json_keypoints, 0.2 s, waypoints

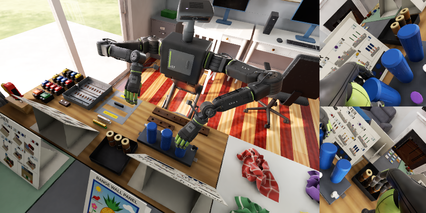R 428 -117 268, 0 0 -100, 97 26 0, 53, tips 15 13 124, 21 81 125, 4 80 125, -12 81 122, -28 83 109. L 489 202 161, 0 0 -100, -89 45 0, 51, tips 17 -15 124, 21 -80 125, 4 -81 125, -12 -73 121, -28 -76 109. Base. Camera 966 264 891, -63 -28 -72, -45 89 5
{"right": {"points": [428.1, -116.6, 387.7, 393.3, -126.7, 267.6, 463.6, -107.7, 267.8], "thumb": [15.4, 12.7, 124.4], "index": [21.3, 80.5, 125.1], "middle": [3.8, 80.5, 124.9], "ring": [-12.3, 80.9, 121.9], "little": [-27.8, 82.7, 108.9]}, "left": {"points": [489.1, 201.9, 281.3, 457.3, 218.3, 161.4, 520.4, 186.3, 161.2], "thumb": [17.3, -14.6, 124.3], "index": [20.8, -79.6, 125.1], "middle": [3.7, -81.0, 125.4], "ring": [-12.4, -73.1, 121.3], "little": [-27.7, -75.5, 109.4]}, "base": [0.0, 0.0, 0.000]}

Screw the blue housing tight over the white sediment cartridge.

{"right": {"points": [427.9, -116.5, 387.9, 393.1, -126.7, 267.8, 463.5, -107.7, 267.9], "thumb": [15.5, 12.8, 124.4], "middle": [3.8, 81.1, 124.8], "ring": [-12.3, 81.1, 121.9], "little": [-27.9, 82.4, 108.9]}, "left": {"points": [489.5, 205.1, 280.8, 468.4, 222.7, 160.7, 511.1, 186.4, 160.9], "thumb": [14.8, -52.4, 113.4], "index": [20.2, -57.7, 120.4], "middle": [4.0, -67.3, 122.2], "ring": [-11.9, -69.5, 120.6], "little": [-27.6, -75.4, 109.4]}, "base": [-0.1, 0.0, 0.000]}
